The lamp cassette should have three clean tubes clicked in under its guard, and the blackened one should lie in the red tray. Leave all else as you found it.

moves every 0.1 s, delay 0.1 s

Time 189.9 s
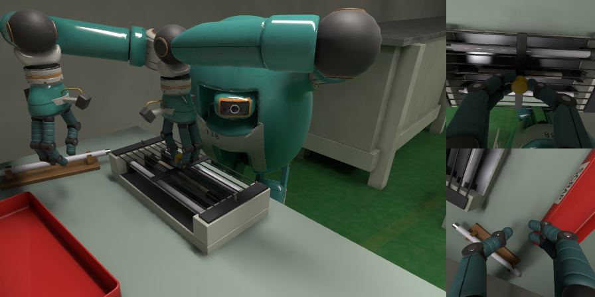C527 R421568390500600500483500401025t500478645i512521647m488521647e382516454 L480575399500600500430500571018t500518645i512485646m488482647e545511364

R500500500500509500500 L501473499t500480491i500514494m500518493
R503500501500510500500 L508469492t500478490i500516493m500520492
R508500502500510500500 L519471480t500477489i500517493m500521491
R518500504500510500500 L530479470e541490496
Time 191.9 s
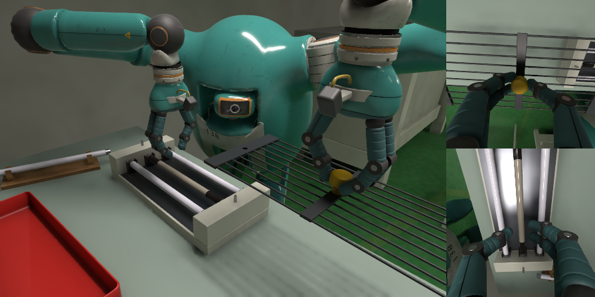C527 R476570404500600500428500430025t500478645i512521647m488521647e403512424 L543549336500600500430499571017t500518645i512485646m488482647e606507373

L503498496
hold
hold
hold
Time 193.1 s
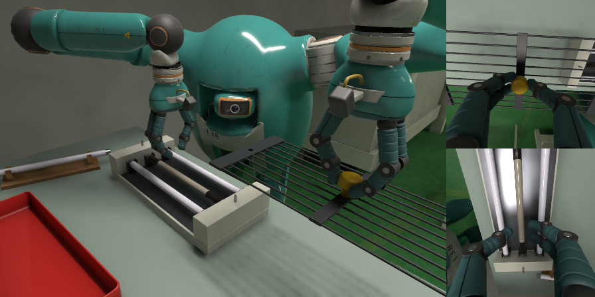C527 R476570404500600500428500430025t500478645i512521647m488521647e403512424 L544548335500600500430500571017t500518645i512485646m488482647e606507373

R507518494
R508524492
R508525492
R506523494
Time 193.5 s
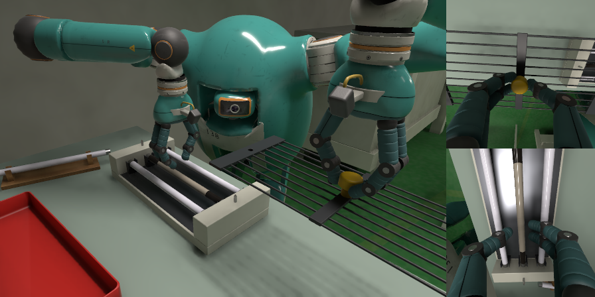C527 R478577401500600500428500430025t500478645i512521647m488521647e406517421 L544548335500600500430500571017t500518645i512485646m488482647e606507373

R504518497
R502513498
R501507499e503501498
Le499495501
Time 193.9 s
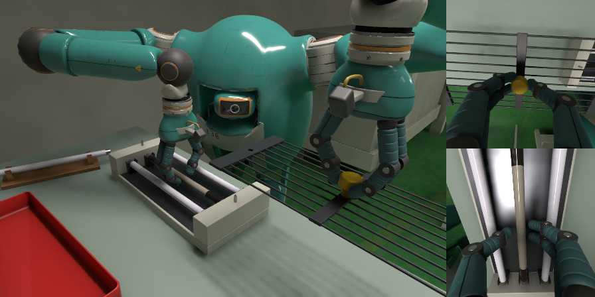C527 R480585399500600500428500430025t500478645i512521647m488521647e408522419 L544548335500600500430500571017t500518645i512485646m488482647e606507373

hold
hold
hold
hold
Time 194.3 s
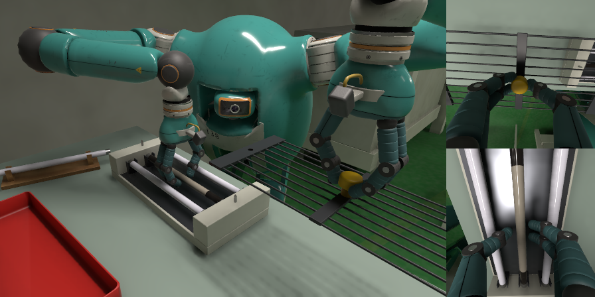C527 R480586399500600500428500430025t500478645i512521647m488521647e408521419 L544548335500600500430500571017t500518645i512485646m488482647e606506373

Rt500505500i500495500m500495500
hold
Rt500505500i500495500m500495500
Rt500505500i500494500m500494500 Lt500478490i500516493m500522490
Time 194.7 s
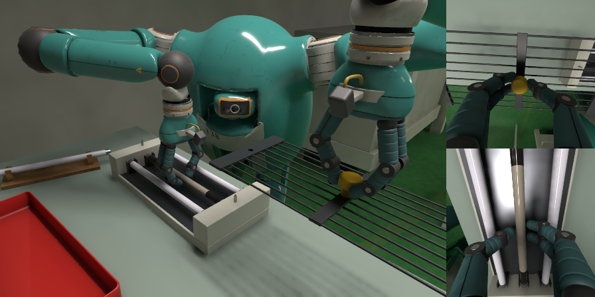C527 R480586399500600500428500430018t500482645i512517647m488517647e408521419 L544548335500600500430500571017t500518645i512485646m488482647e606506373

Rt500505500i500494500m500494500
Rt500502500i500499500m500499500
Rt500513494i500489495m500489495
Rt500526485i500479489m500479489
Rt500535477i500471484m500471484
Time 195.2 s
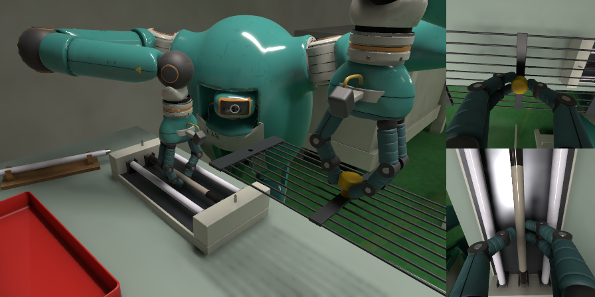C527 R480585399500600500428500430012t500485646i512514647m488514647e408521419 L544548335500600500430500571017t500518645i512485646m488482647e606506373

hold
R500497500
R500495500i500471485
R500491500m500471485
R500486500
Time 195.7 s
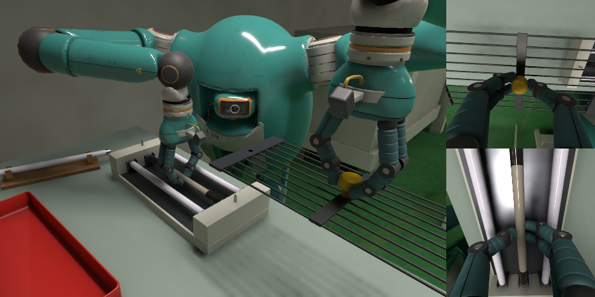C527 R480585399500600500428500430009t500487644i512513646m488513646e408521419 L544548335500600500430500571017t500518645i512485646m488482647e606506373

R500489501
R500496501
hold
hold
hold
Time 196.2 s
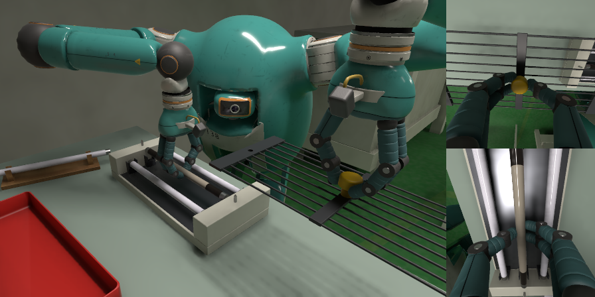C527 R480581399500600500428500430009t500487644i512513646m488513646e408519419 L544548335500600500430500571017t500518645i512485646m488482647e606506373

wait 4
R500494501
R499487500
R497475497
R492468492
R480474482500500501500
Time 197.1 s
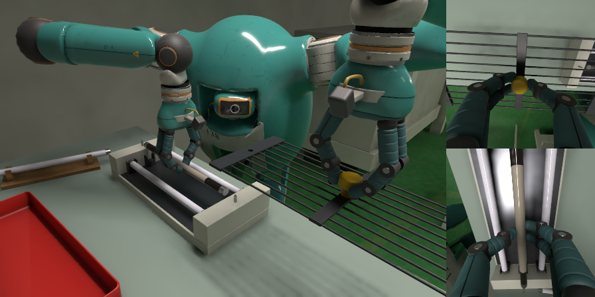C527 R480576399500600500428500430009t500487644i512513646m488513646e408516420 L544548335500600500430500571017t500518645i512485646m488482647e606506373

R468487471500499501500
R461496465501498500500
R460499463
R461500463500498500500e492503507
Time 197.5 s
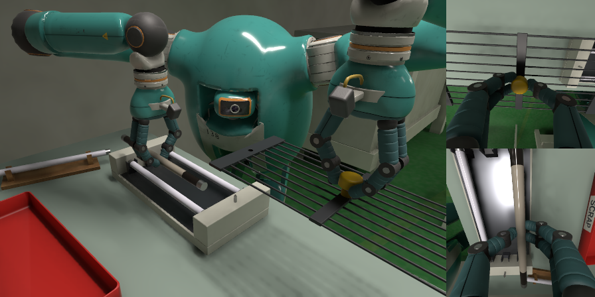C527 R468569388500600500429500429009t500487644i512513646m488513646e403514424 L544548335500600500430500571017t500518645i512485646m488482647e606506373

R461500464e495500505
R461500464499499501500
R460500463499498501500
R461500464
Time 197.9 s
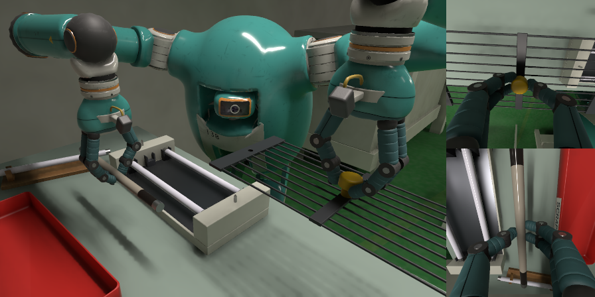C527 R451568372500600501431500428009t500487644i512513646m488513646e400515426 L544548335500600500430500571017t500518645i512485646m488482647e606506373

R461500463499498500500
R461500463499498500500
R462502465
R466508468499499501500
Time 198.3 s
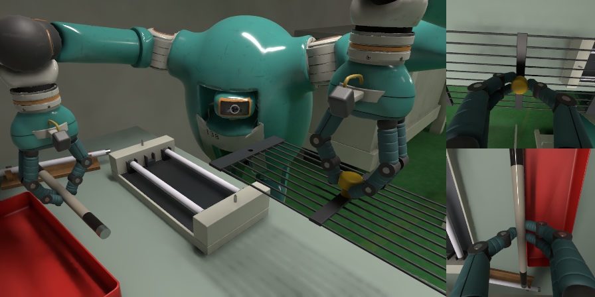C527 R434569356500600501433501426009t500487644i512513646m488513646e403518423 L544548335500600500430500571017t500518645i512485646m488482647e606506373

R473514475499498501500
R484516485
R494514494e503503497
hold
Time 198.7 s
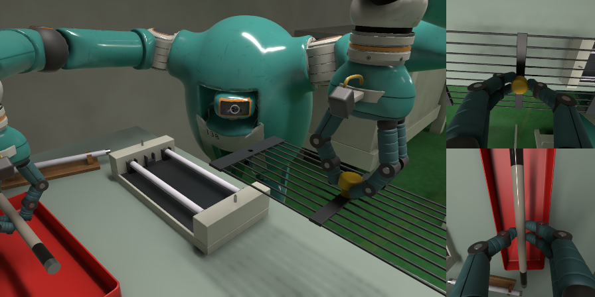C527 R423573345500600500434500425009t500487644i512513646m488513646e409521418 L544548335500600500430500571017t500518645i512485646m488482647e606506373

R500501500
hold
hold
R501505500
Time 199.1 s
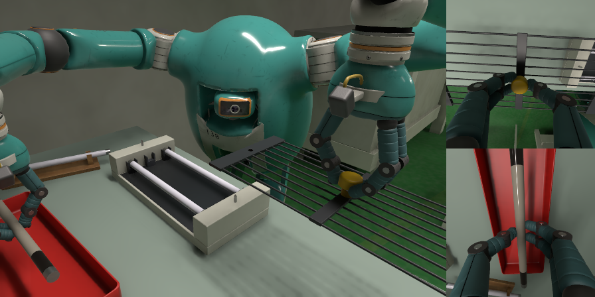C527 R422576345499600500434500425009t500487644i512513646m488513646e409521418 L544548335500600500430500571017t500518645i512485646m488482647e606506373

R502511500
R502519501500500499500
R502525501
R501528501
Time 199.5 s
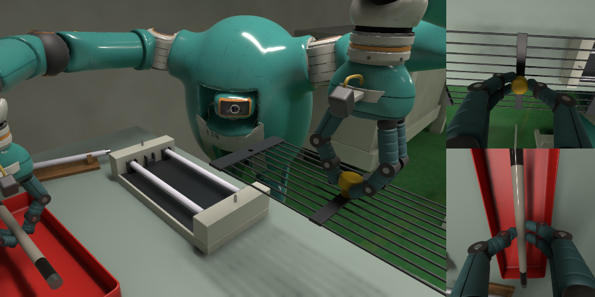C527 R423580345500600500434500425009t500487644i512513646m488513646e408524418 L544548335500600500430500571017t500518645i512485646m488482647e606506373

R501526500
R501520501 Li500515494m500522489
R501514501
R500507500
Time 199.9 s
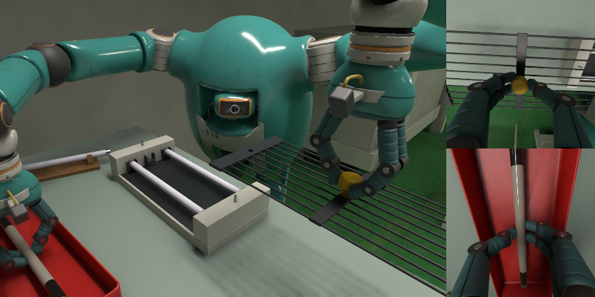C527 R423591345500600500434500425009t500487644i512513646m488513646e408529418 L544548335500600500430500571017t500518645i512485646m488483647e606506373

hold
Rt500532479i500471484m500471484
hold
Rt500525486i500477489m500477489
Rt500509496i500492497m500492497
Rt500499500i500501500m500501500
Rt500498500i500502500m500502500
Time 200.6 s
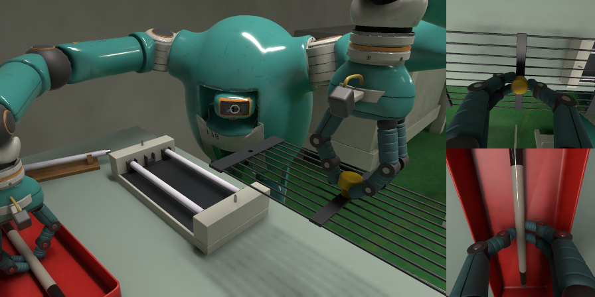C527 R423593345500600500434500425011t500486644i512514646m488514646e408530418 L544548335500600500430500571017t500518645i512485646m488483646e606506373

Rt500498500i500503500m500503500
Rt500497500i500504500m500504500
Rt500494500i500505500m500505500
hold
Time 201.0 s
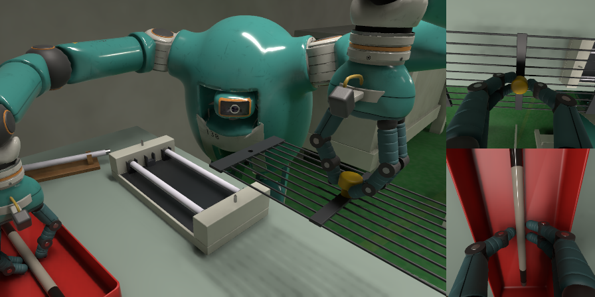C527 R423593345500600500434500425018t500483645i512518647m488518647e408530418 L544548335500600500430500571017t500518645i512485646m488483646e606506373

Rt500497501
hold
R500499500
R500494500
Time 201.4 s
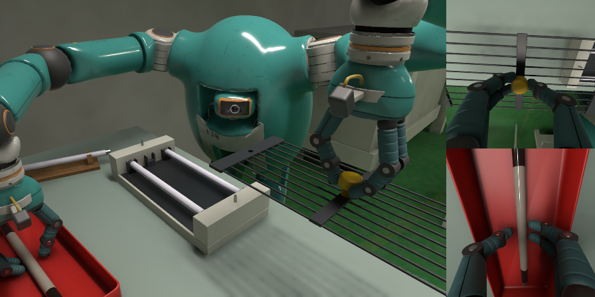C527 R423593345500600500434500425025t500478646i512521647m488521647e408530418 L544548335500600500430500571017t500518645i512485646m488483646e606506373

R500487500t500499500
R500474500
R499463502e500479500
R497456508e494475507
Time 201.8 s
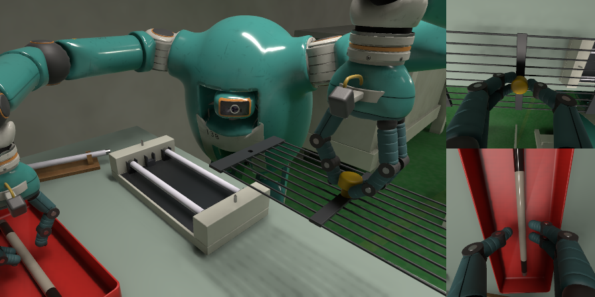C527 R423585345500600500434500425026t500478646i512521647m488521647e408528418 L544548335500600500430500571017t500518645i512485646m488483646e606506373

R494457515500499500500e489476511
R492470520500493500500
R491484523500486500500
R489495529501482500500
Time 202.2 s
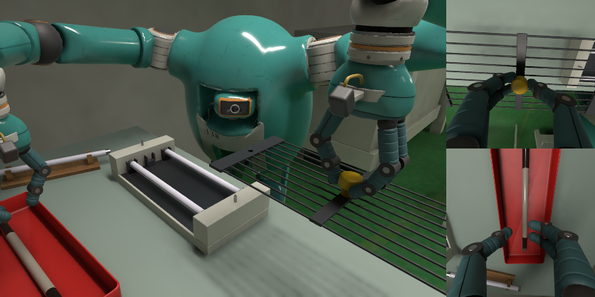C527 R421569351500600499439499420026t500478646i512521647m488521647e403518423 L544548335500600500430500571017t500518645i512485646m488483646e606506373

R487499535501481500500
R485500539500482499500
R485500540500482499500
R485500540501482500500
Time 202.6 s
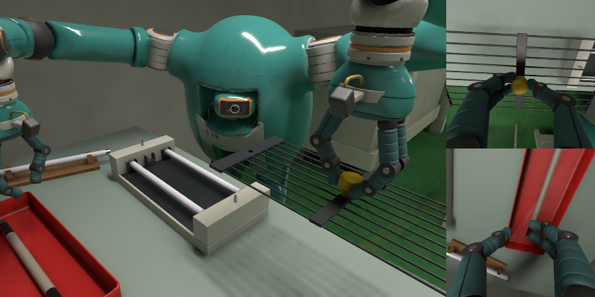C527 R415569367500600499463499407026t500478646i512521647m488521647e392518435 L544548335500600500430500571017t500518645i512485646m488483646e606506373

R485500540501481500500
R485500540500481500500
R485500540500482499500
R485500540501482499500e489492540
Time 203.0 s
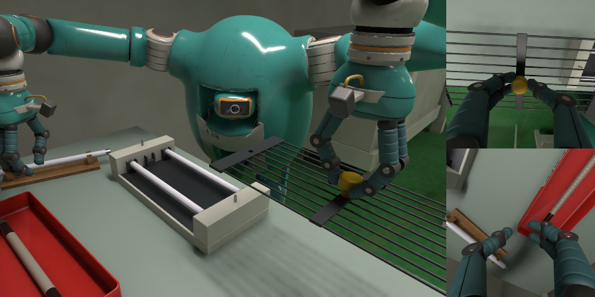C527 R408569384500600499491499400026t500478646i512521647m488521647e383517452 L544548335500600500430500571017t500518645i512485646m488483646e606506373

R485500539501482500500
R486500537500481500500
R486500534500482500500
R487501532501483500500
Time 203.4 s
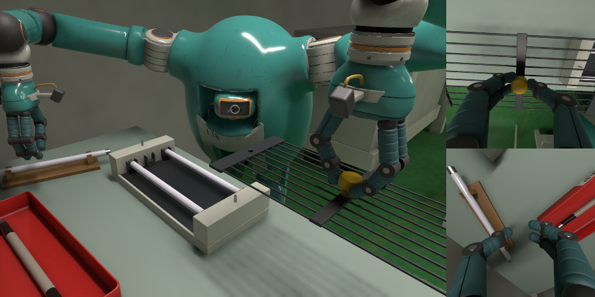C527 R401569400500600499518499402026t500478646i512521647m488521647e378514469 L544548335500600500430500571017t500518645i512485646m488483646e606507373

R488502532501484500500
R488503533500486500500
R487504534500487500500
R490503525500490499500
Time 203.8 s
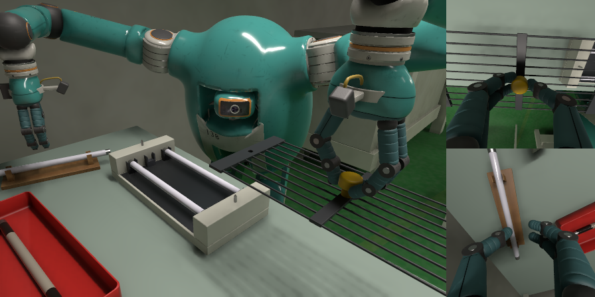C527 R396570414500600499540500408026t500478646i512521647m488521647e378511485 L544548335500600500430500571017t500518645i512485646m488483646e606507373

R494502515501494499500
R498502506
hold
hold
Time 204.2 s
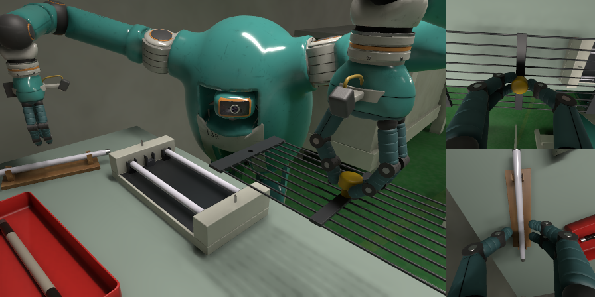C527 R394571420501600500547500412026t500478646i512521647m488521647e379509493 L544548335500600500430500571017t500518645i512485646m488483646e606507373

hold
R500504500
R500511501499500501500
R500520501
R499526501500499500500
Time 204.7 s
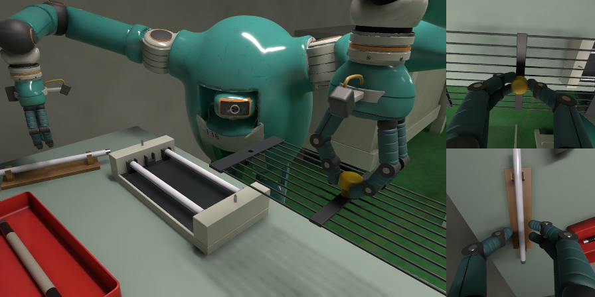C527 R394574420500600500547500412026t500478646i512521647m488521647e379510493 L544548335500600500430500571017t500518645i512485646m488483646e606507373

R500527501500499500500
R500523501
R500518500
R500513500
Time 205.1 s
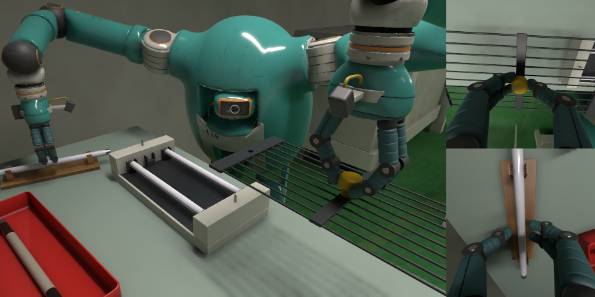C527 R393585420500600500548500412026t500478646i512521647m488521647e378512492 L544548335500600500430500571017t500518645i512485646m488483646e606507373

R500507500
hold
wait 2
Rt500505500i500495500m500495500
hold
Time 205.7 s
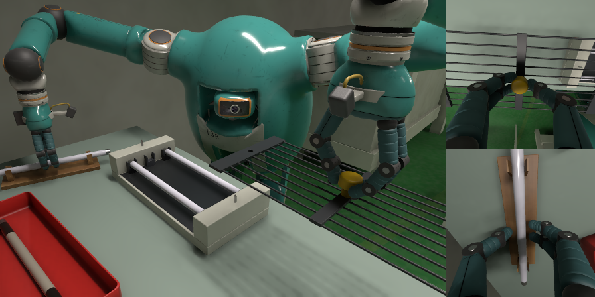C527 R394588420500600500548500412026t500478646i512521647m488521647e378512492 L544548335500600500430500571017t500518645i512485646m488483646e606507373

Rt500505500i500495500m500495500
Rt500505500i500495500m500495500
Rt500505500i500495500m500495500
Rt500505500i500495500m500495500
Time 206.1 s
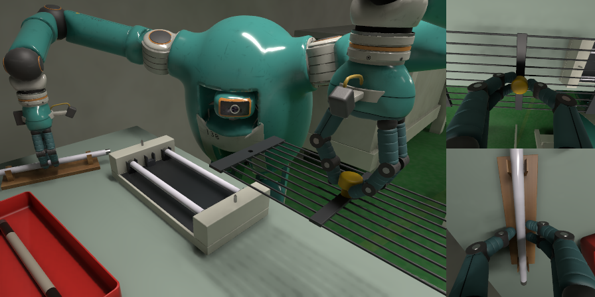C527 R394587420500600500548500412015t500483646i512516647m488515647e378512492 L544548335500600500430500571017t500518645i512485646m488483646e606507373

Rt500507497i500495498m500495498
Rt500521489i500484492m500484492
Rt500532479i500474486m500474486
Rt500535477i500472485m500472485
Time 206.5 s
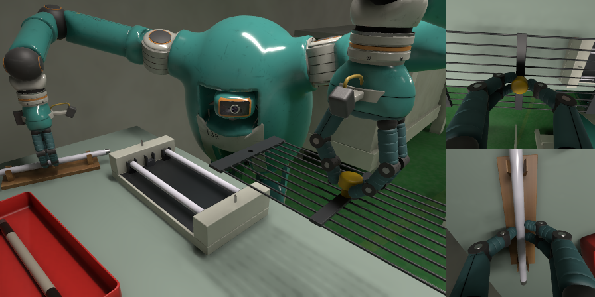C527 R394587420500600500548500412010t500486645i512513647m488513647e378512492 L544548335500600500430500571017t500518645i512485646m488483646e606507373

R500497500i500472485m500472485
R500491500
R500480500
R500468500
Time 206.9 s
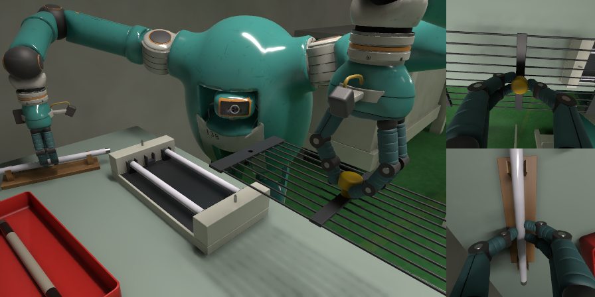C527 R394586420500600500548500412008t500488644i512513646m488513646e378512492 L544548335500600500430500571017t500518645i512485646m488483646e606507373

R504462499500501500500
R513464497500503500500
R522475495500508500500
R529489493501514500500
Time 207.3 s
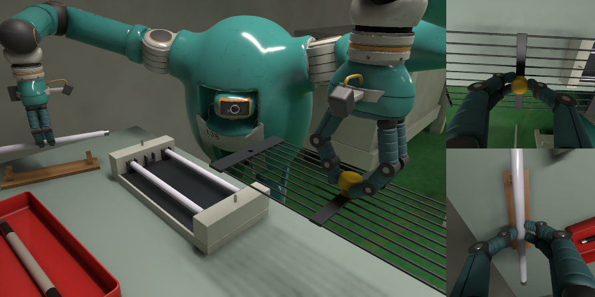C527 R396571420500600499546499411008t500488644i512513646m488513646e379510493 L544548335500600500430500571017t500518645i512485646m488483646e606507373

R535498491501518500500e497502477
R540500489500518500500e498501472
R542501489500518500500
R543502490500519500500
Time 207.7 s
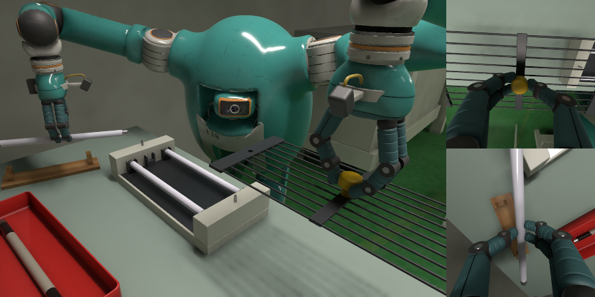C527 R411568416499600500524500403008t500488644i512513646m488513646e378510483 L544548335500600500430500571017t500518645i512485646m488483646e606506373

R543502489500519500500
R543501489500519499500
R543502489500519499500
R542501489499519500500
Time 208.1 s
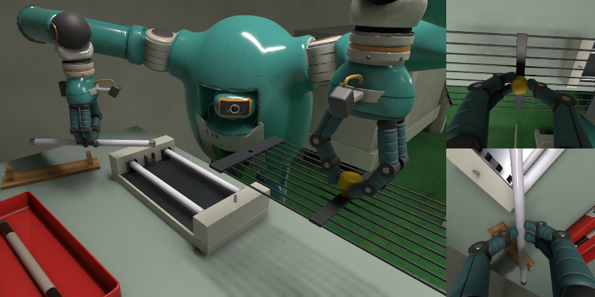C527 R429569411499600500497500400008t500488644i512513646m488513646e379513467 L544548335500600500430500571017t500518645i512485646m488483646e606506373

R542502490500520500500e514500458
R542501490500519499500e517498458
R543501489500519499500e520500458
R543502489500519500500e523499458
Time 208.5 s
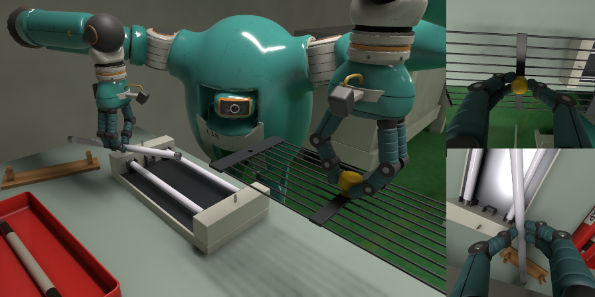C527 R448570407500600500469500405008t500488644i512513646m488513646e385513448 L544548335500600500430500571017t500518645i512485646m488483646e606506373

R543501489500519500500
R542501490499519500500t500532479i500471484m500471484
R541501490499518500500
R537502491500516500500
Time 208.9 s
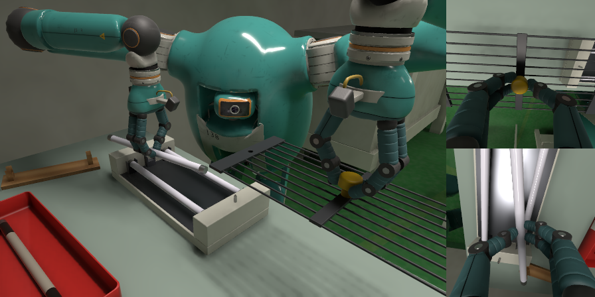C527 R466570402500600500444500417008t500488644i512513646m488513646e397512430 L544548335500600500430500571017t500518645i512485646m488483646e606507373

R528501493500513499500
R519500495499509499500
R510500497499505500500
R504500499500502500500
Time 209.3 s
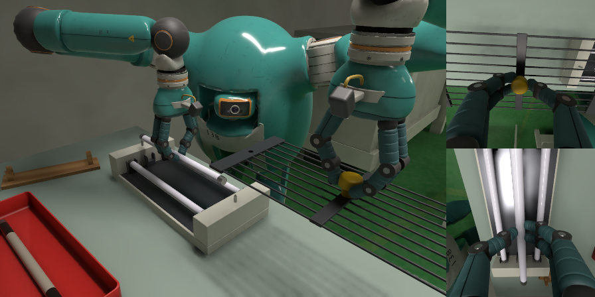C527 R479571399500600500429500429008t500488644i512513646m488513646e407512421 L544548335500600500430500571017t500518645i512485646m488483646e606507373

hold
hold
R499505501
R500510501
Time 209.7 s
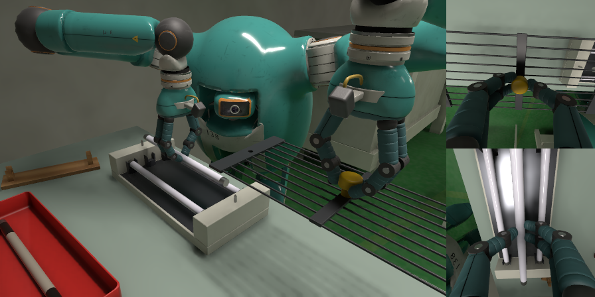C527 R480571399500600500428500431008t500488644i512513646m488513646e408512420 L544548335500600500430500571017t500518645i512485646m488483646e606507373

R500514500500500499500
R500515500
R499516500
R500517500
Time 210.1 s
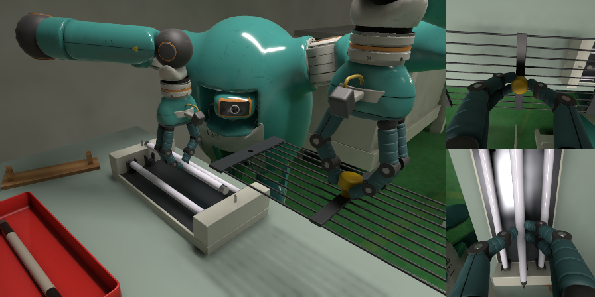C527 R480576399501600500428500431008t500488644i512513646m488513646e408515420 L544548335500600500430500571017t500518645i512485646m488483646e606507373

R500518500
R500517500
R500515501
R500513501e501504499
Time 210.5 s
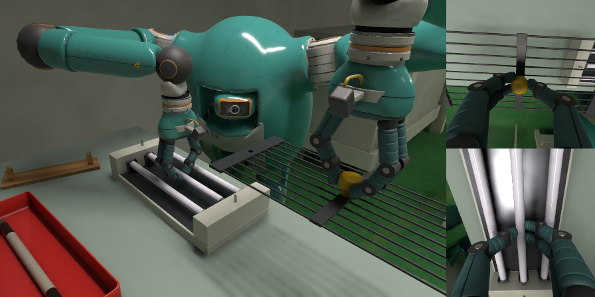C527 R480584399501600500428500431008t500488644i512513646m488513646e408520419 L544548335500600500430500571017t500518645i512485646m488483646e606507373

R500514501
R500516501t500533478i500472485m500472485
R500512501
R499507500
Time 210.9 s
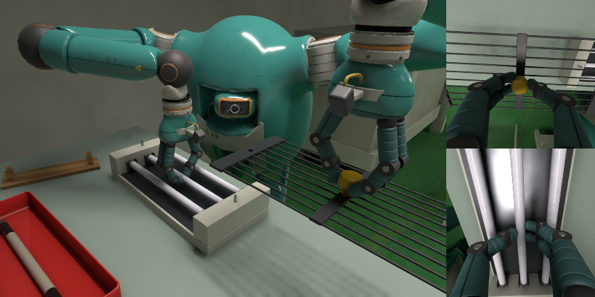C527 R480585399501600499428500431008t500488643i512513646m488513646e408520419 L544548335500600500430500571017t500518645i512485646m488483646e606507373

R499502500
R499498500
R500498500
R500498500
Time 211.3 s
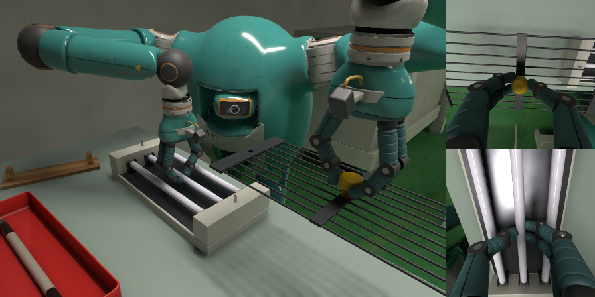C527 R480585399501600500428500431008t500488643i512513646m488513646e408520419 L544549335500600500430500571017t500518645i512485646m488483646e606507373

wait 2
Rt500518491i500485494m500485494
Rt500501500i500499500m500499500
Rt500499500i500501500m500501500
Rt500498500i500503500m500503500
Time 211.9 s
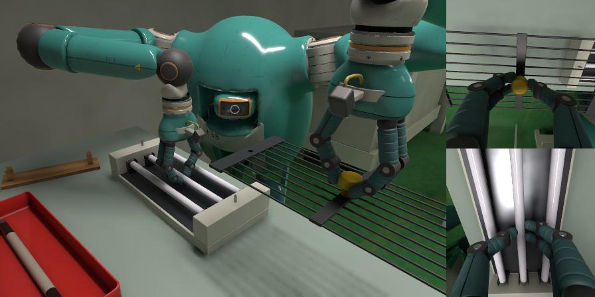C527 R480584399501600500428500431011t500486644i512514646m488514646e408519419 L544548335500600500430500571017t500518645i512485646m488483646e606507373

Rt500497499i500503499m500503499
Rt500495500i500505500m500505500
Rt500495501i500505500
Rt500496501
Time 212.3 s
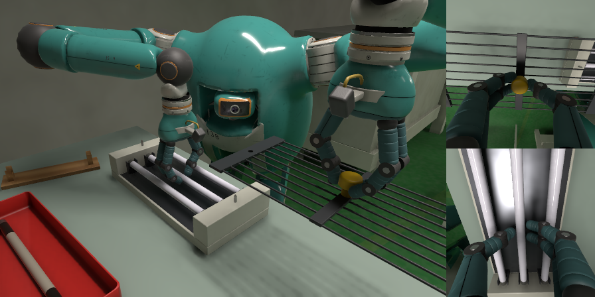C527 R480584399501600500428500431019t500482644i512518646m488518646e408519419 L544548335500600500430500571017t500518645i512485646m488483646e606507373

R500498501t500497501m500502500 L498499503
R500492501 L494501507
R499484500 L487503514
R499476500 L478506522500500499500
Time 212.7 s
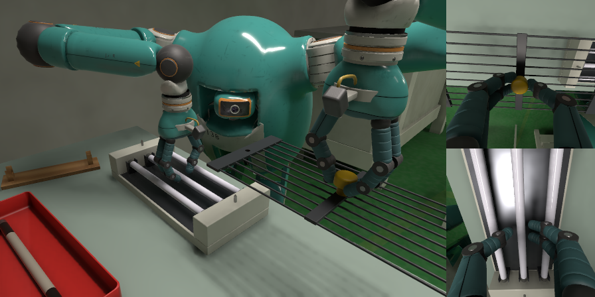C527 R480582399501600500428500431025t500479645i512521646m488520646e408518419 L542549337500600500430500571017t500518645i512485646m488483646e606507373

R494469499 L471507530
R484465498 L466509535
R471471497 L464510537
R458484496 L463510538500500499500e475496490
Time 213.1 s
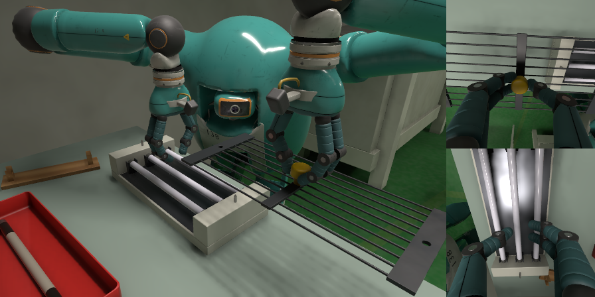C527 R475568399501600499428500431025t500479645i512521646m488520646e405512423 L529553349501600500430501571017t500518645i512485646m488483646e601507370

R450495496 L463510538
R448498495 L462510539
R449499495 L464511538
R449499495e480501533 L464510537500500500500
